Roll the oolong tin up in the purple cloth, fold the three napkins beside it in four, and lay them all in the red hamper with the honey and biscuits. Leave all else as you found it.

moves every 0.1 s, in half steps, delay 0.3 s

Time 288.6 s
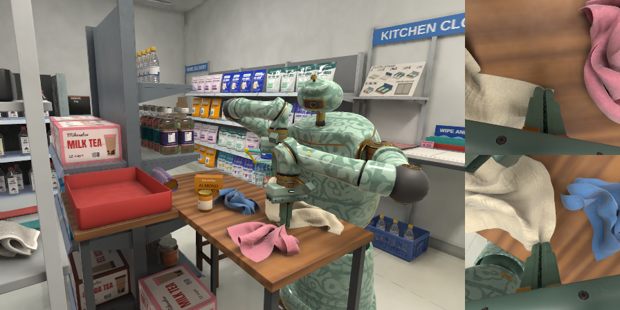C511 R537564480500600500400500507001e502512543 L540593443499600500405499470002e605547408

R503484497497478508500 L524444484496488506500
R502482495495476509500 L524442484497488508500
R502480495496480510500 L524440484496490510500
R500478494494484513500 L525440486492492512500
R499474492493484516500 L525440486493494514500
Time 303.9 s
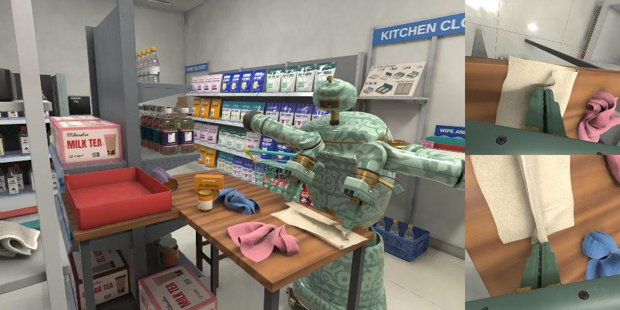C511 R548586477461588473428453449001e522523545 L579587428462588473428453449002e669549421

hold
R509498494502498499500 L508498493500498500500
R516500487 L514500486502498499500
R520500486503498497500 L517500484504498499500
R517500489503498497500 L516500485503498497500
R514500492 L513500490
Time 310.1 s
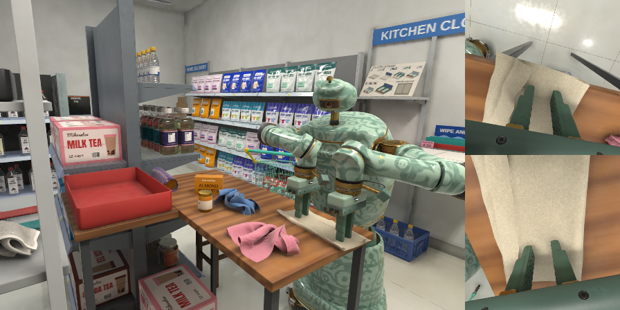C511 R556591459500600500420500440024e537535529 L575592423500600500420500440024e647549418

R518498512 L515498511
R519498514 L518498512
R523500515 L523500515
R526498516 L526500516
R526498516 L526500516
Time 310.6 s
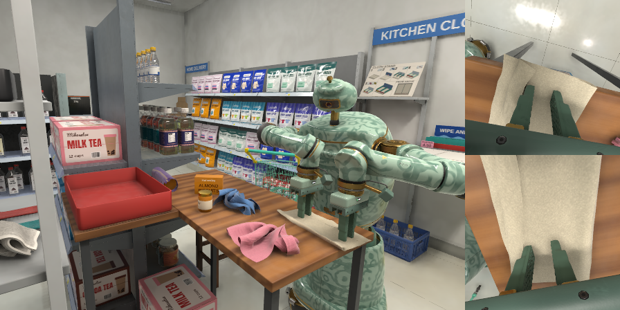C511 R559592461500600500420500440024e536535529 L578592425500600500420500440024e650549418

R526498518 L526498518
R526500518 L526498518
R526500518 L528498517
R526500518 L526500518
R524498516 L524498516
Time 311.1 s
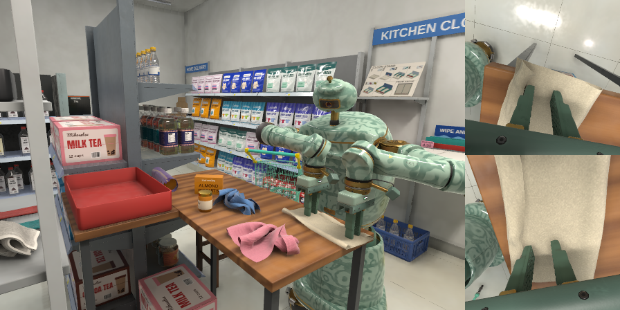C511 R566592465500600500420500440024e535534530 L584592429500600500420500440024e656548418

R521498515 L523498515
R519498514 L523498515
R517498510 L519500514
R512496508 L515496511
R509486507 L512486508
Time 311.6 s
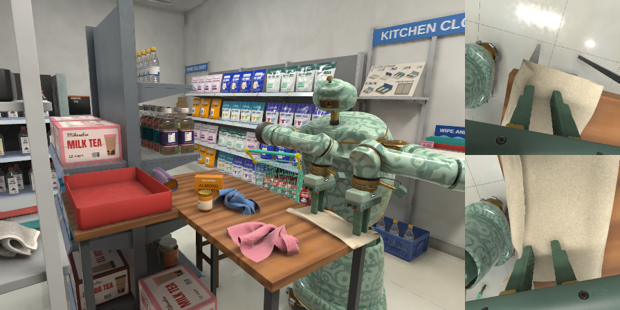C511 R573592469500600500420500440024e534534531 L592592433500600500420500440024e663548419

R507472506 L509470507
R506454504e503480503 L509454507
R504448505 L509448505
R503464503 L503466503
L501486502
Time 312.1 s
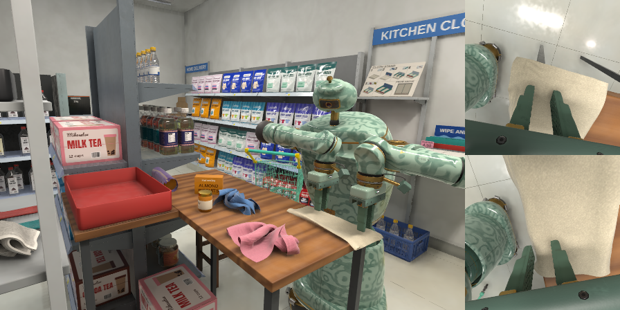C511 R575588471500600500420500439024e535531531 L595588435500600500420500440024e665546420

hold
hold
hold
hold
hold
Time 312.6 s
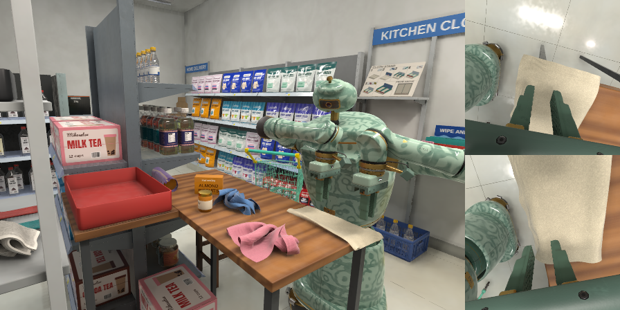C511 R576582471500600500420500440024e536529531 L596582436500600500420500440024e665544420

R481506490 L481508495
R462514481 L461514488
R457518478 L455518485
R463518482 L463516487
R473514487 L473516491
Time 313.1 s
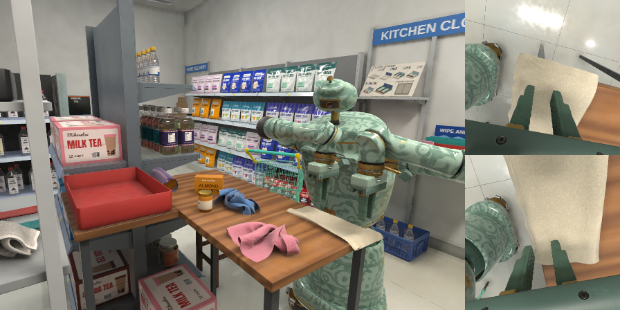C511 R573583470500600500420500440024e535529531 L593583435500600500420500440024e663544419

R481516490 L478516494
R489518494 L488516496
R494518496 L493516498
R497516497 L496516500
R496516500 L497518499
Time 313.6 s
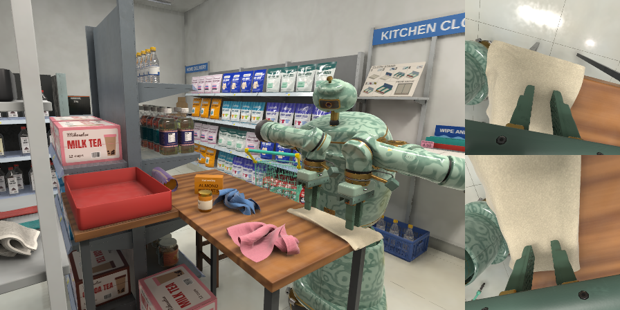C511 R565588466500600500420500440024e534533531 L584589432500600500420501440024e654547418

R496514501 L497514499
R498508501 L500508500
R500504500 L501502502
hold
L500500500
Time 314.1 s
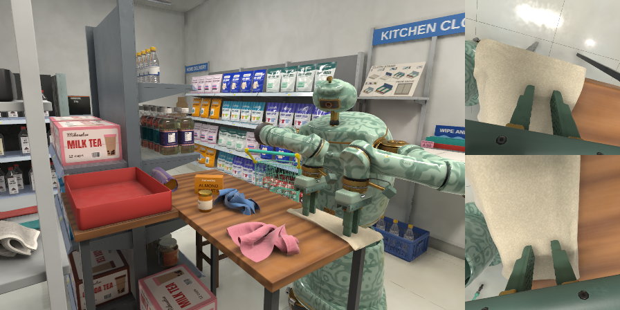C511 R564592465500600500420500440024e534535531 L583593432500600500420500440024e654549418

R499500498 L497500499
R497500497 L497498497
R494500496 L494498496
R491500495 L491498495
R489500494 L491500493
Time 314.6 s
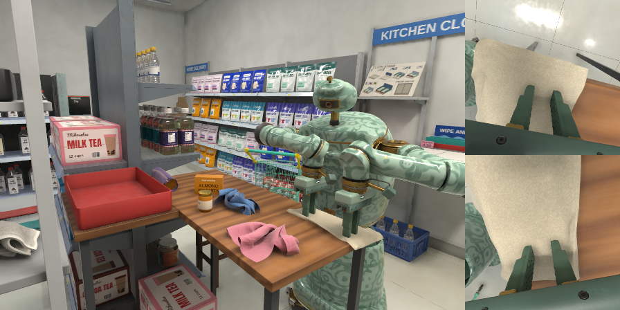C511 R563592465500600500420500440024e534535531 L583593431500600500420500440024e654549418

R488500492 L488500492
R486500491 L486498491
R485500489 L485498489
R484500487 L485498489
R491500493 L491500493
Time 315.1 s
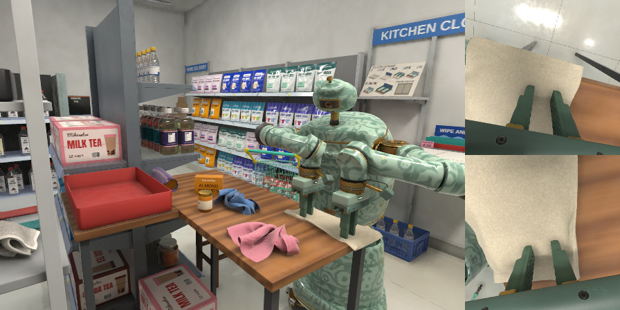C511 R561592463500600500420500440024e534535531 L580593429500600500420500440024e652549418

hold
hold
hold
R500502500
L500500500
R496502501 L496502501
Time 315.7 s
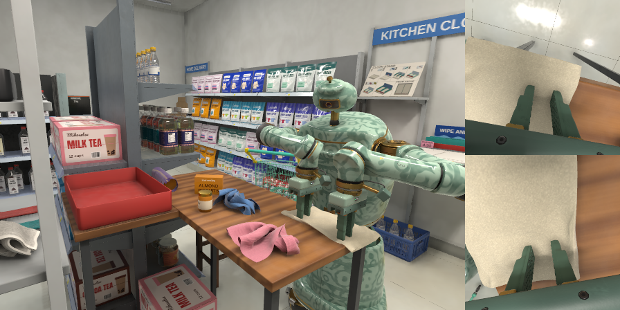C511 R558592461500600500420500440024e535535530 L578593428500600500420500440024e649550418

R492502501 L492500501
R483502500 L486500501
R475502501 L480500504
R468502502 L474500504
R466502501 L471500503
R463502500 L468500502
R461502500 L467500503
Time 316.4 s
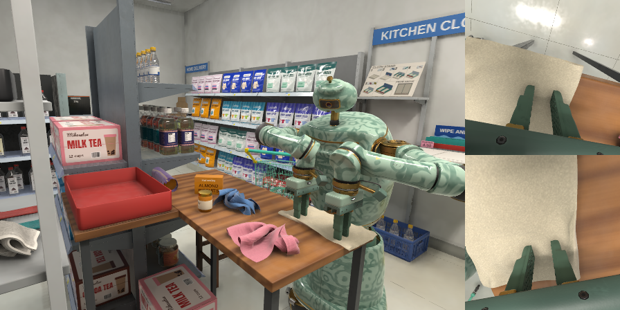C511 R554592461500600500420500440024e533535531 L574593428500600500420500440024e644550418

R461502500 L467500504
R463502500 L469500504
R468502500 L473500502
R473502502 L477500503
R479502502 L484500502
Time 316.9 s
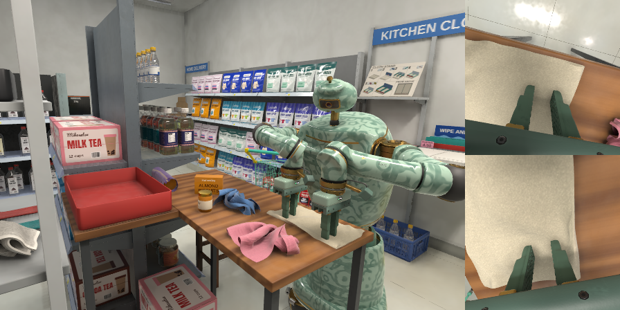C511 R545592461500600500420500440024e531535533 L566593429500600500420500440024e636550418

R487500501 L488498503
R494488500 L494486500
R498474501 L498472501
R500460500 L501458502
R501454504 L504454500
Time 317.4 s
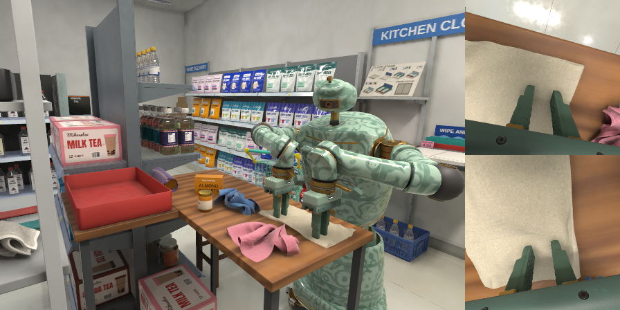C511 R539592461500600500420500439024e530535533 L561593429500600500420500440024e632549419

R503460514 L512462502
R508470527 L522470500
R514476546 L537474500
R520478565 L552478501
R522480584e446490558 L565482502
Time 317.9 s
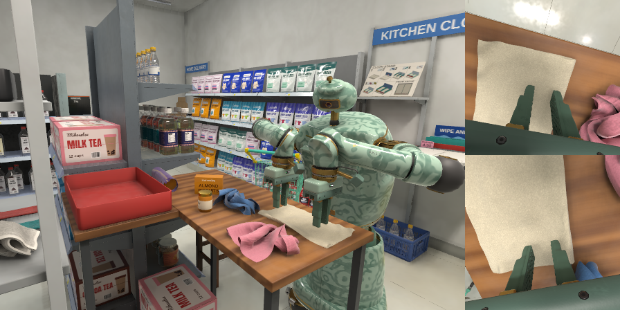C511 R539583463500600500420500440024e529529536 L562583429500600500420500440024e633543419

R524486587 L570486502
R517494558 L546492503
L517498500
R501500504
hold
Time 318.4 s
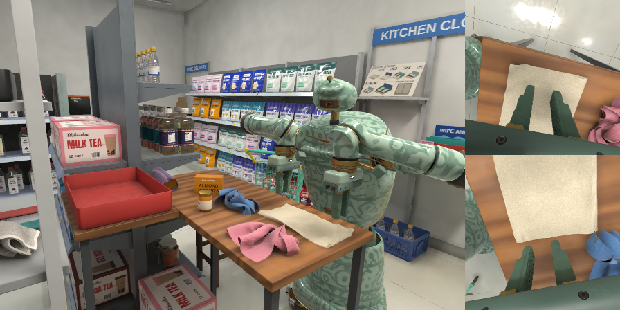C511 R544578480500600499420499439024e519526548 L576578429499600500420499440024e646541418

R503498501500498500500 L503498503500496500500
R503502501500486500500 L504502505500486500500
R504506500500472500500 L506506504500474500500
R507506502500466500500 L507506506500466500500
R509506501500466500500 L507506506500464500500
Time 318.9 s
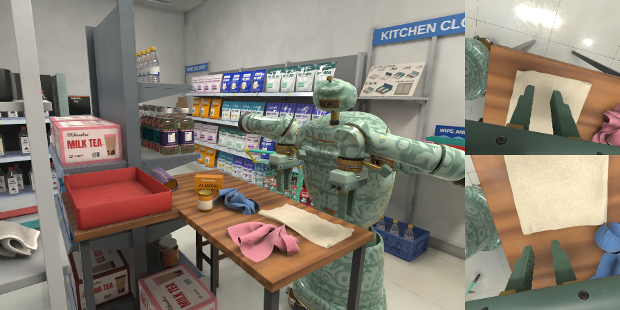C511 R545578482500600500421500438024e517526549 L578578429500600500422500438024e648541418

R509506501500466500500 L507506506500466500500
R507506502502466499500 L505506507500466500500
R507506502500466500500 L505506507500466500500
R506506500500466500500 L507506506501466502500
R506506500500466500500 L507506506500468500500
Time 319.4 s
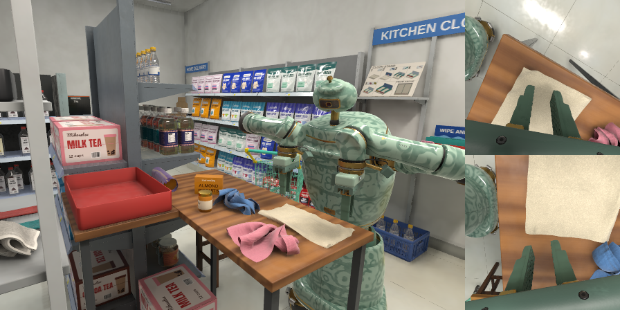C511 R546580482500600500442500419024e518526549 L579580430500600500442500419024e649540418

R507506502500466500500 L507506506500468500500
R507506502500466500500 L505506507500466500500
R507506502500468500500 L507506506500466500500
R509506501500468500500 L507506508500466500500
R507506502500466500500 L507506506500466500500
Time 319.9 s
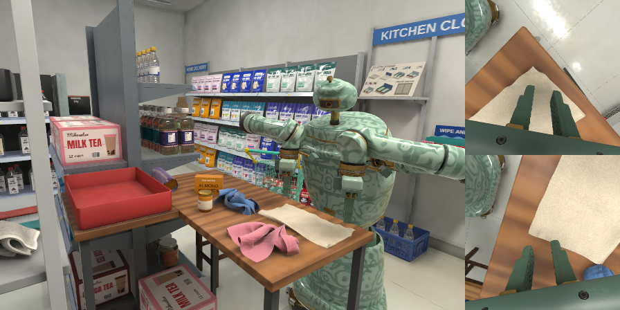C511 R548582482500600500474500404024e519525548 L581582432500600500473500404024e651539418

R507506502500466500500 L507506506500466500500
R506506500500466500500 L505506507500466500500
R506506500500466500500 L507506506500466500500
R507506502500466500500 L507506506500466500500
R507506502500466500500 L507506506500468500500
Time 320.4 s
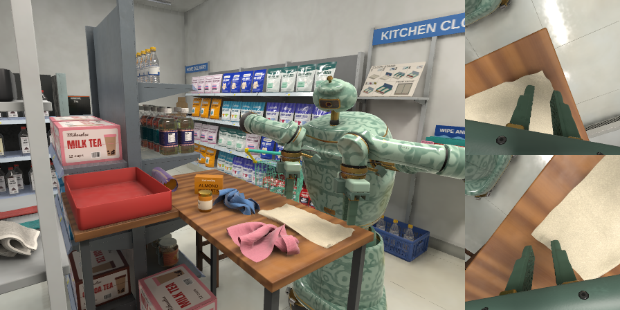C511 R550584482500600500505500400024e519525547 L582584433500600500505500400024e653539418

R507506502500466500500 L507506506500468500500
R509506501500466500500 L507506506500466500500
R509506501500468500500 L505504507500466500500
R507506502500468500500 L506506509500466500500
R504506500502468499500 L507506506500468500500
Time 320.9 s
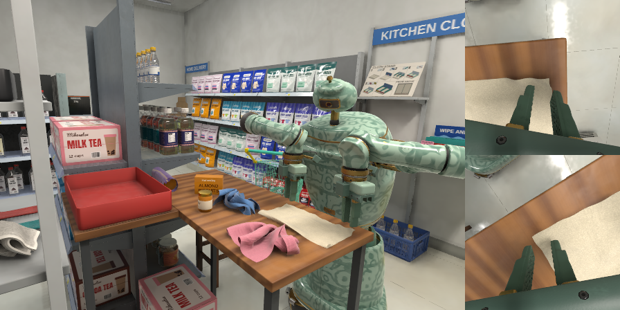C511 R551586482500600500533500406024e520525547 L584586434500600500533500406024e654538419

R504504500500480500500 L504502505501482502500
L503500501501494502500
hold
hold
R500508500 L500508504
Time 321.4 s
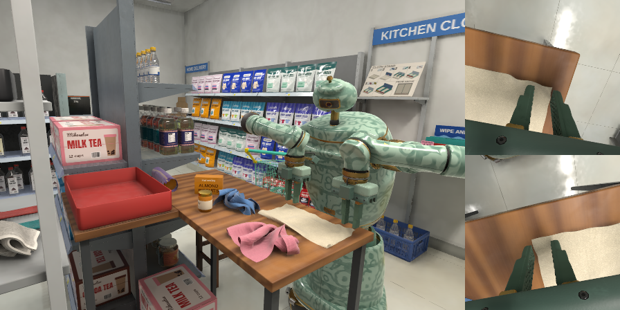C511 R553588482500600500558500418024e520526546 L585588436500600500557500418024e656538419

R500516500 L500518506
R501518502 L500520506
R503514501 L501516504
R503510501 L501510502
R500508500 L501508502
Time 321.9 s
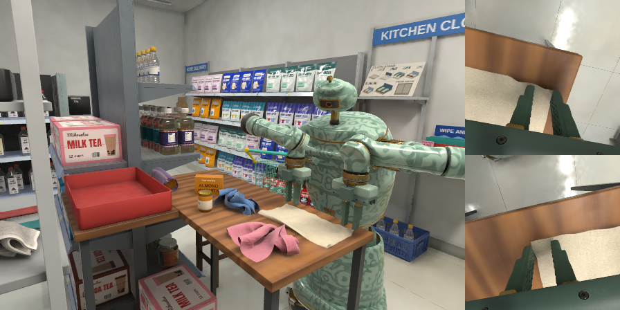C511 R553590482500600500558500418024e520527546 L585591436500600501558501418024e656539419

R500508500 L501506502
L501504502
R501504502
hold
R501504502502500499500
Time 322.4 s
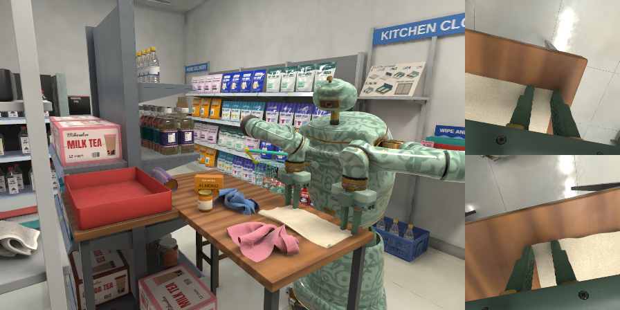C511 R553592482500600500558500418024e520528546 L585593437499600500558501418024e656540418

hold
hold
R502504499500500500496 L501504502499500498496
R504504499500500500491 L499504503499500498492
R504504499
R504504499502500499497 L499504503500500500497
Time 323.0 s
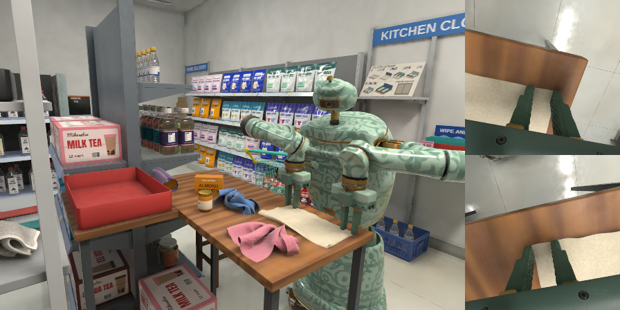C511 R553592482500600500558500418020e520529545 L585593437500600500558500418021e655540418

R503504497 L498504505
R503504497500500500493 L498504505500500500493
R504504494500500500494 L496504506500500500493
R506504493500500500495 L495504509500500500495
R506504493
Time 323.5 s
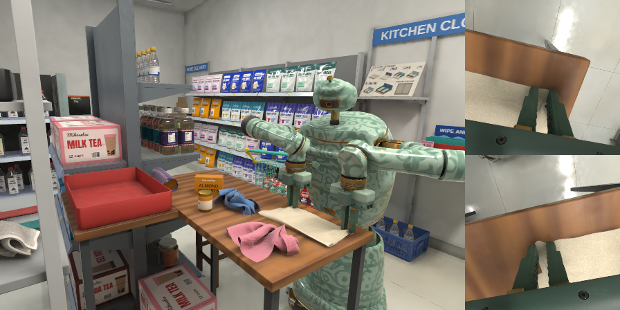C511 R554592481500600500558500418003e520529545 L584593438500600500558500418009e655540418

R503504497 L497504503
hold
hold
hold
hold
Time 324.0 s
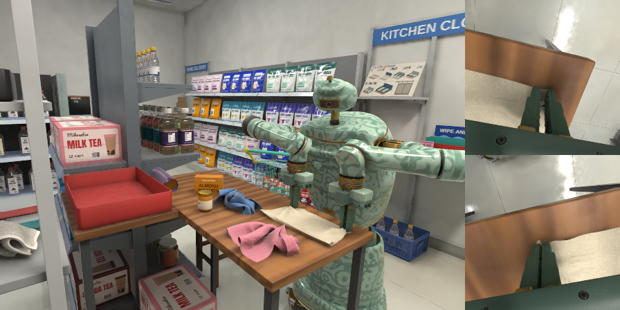C511 R555592480500600500558500418001e521529544 L583593439500600500558500419008e653540418

R500498500 L500496500
R499490498 L500488500
R497484499 L497484499
R497480499 L497482497
R494478496499500503500 L494476496499500503500
R493476494496500506500 L494474496498500505500
R491474493496500506500 L491474493496500506500
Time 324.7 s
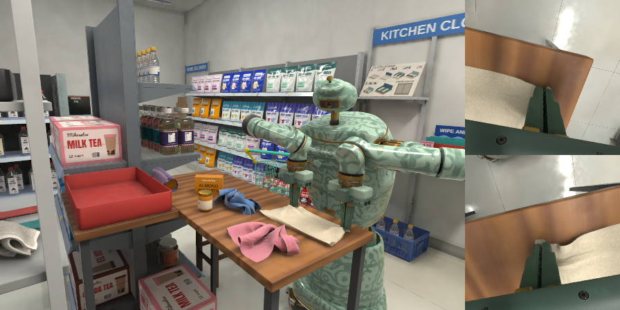C511 R554590480500600500558500418001e521527544 L583590438500600500558500419002e653538418

R488472492496500506500 L488472492494500507500
R486470491495500509500 L486472491494500507500
R486472491 L486472491496500506500
R491482495497500503500 L491482495
R497494499 L497492499
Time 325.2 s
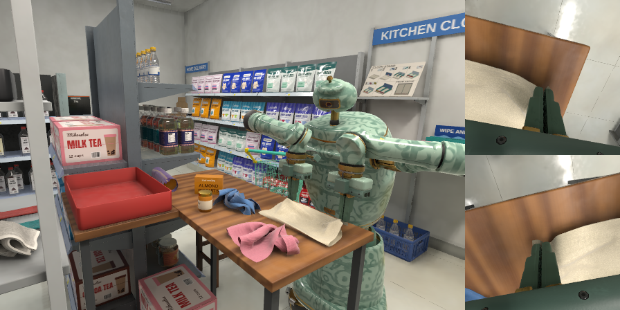C511 R552584478496600497558500418001e523523544 L580584437495600496558500419002e653536419

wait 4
L501500502
hold
L501500502
hold
hold
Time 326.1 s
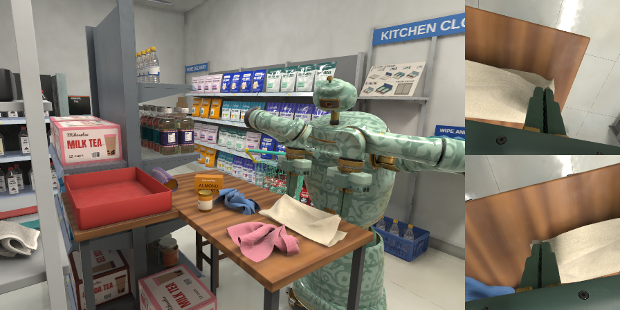C511 R550581477493600495557500418001e523521545 L578581436493600495558500419002e652535419

R488476492498500505500 L490478491497500503500
R476454484495500509500e510478503 L478458483495500509500
R470446480493500509500e510478503 L473452481493500509500
R470452478493500509500 L470456480493500509500
R469462476495498509500 L470464478493500509500
R467474477495498509500 L470472478493500509500
R467484477493500509500 L470480478493500509500
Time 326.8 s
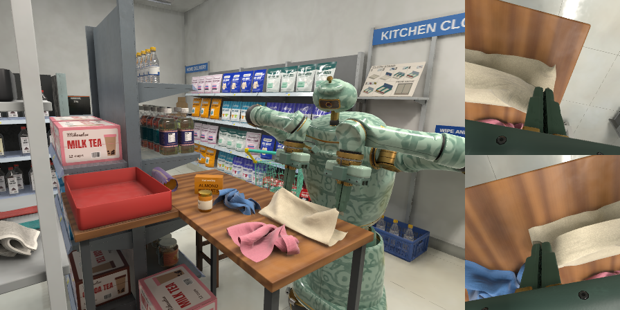C511 R546573474489599492557500418001e525517545 L575574433489599492558500419002e650533419

R464490475493500509500 L470486478493500509500
R464492475495500509500 L470490478495500509500
R464494474495500509500 L468490478495500509500
R462494474492500507500 L468490478492500507500
R461494472492500507500 L469492476492500507500
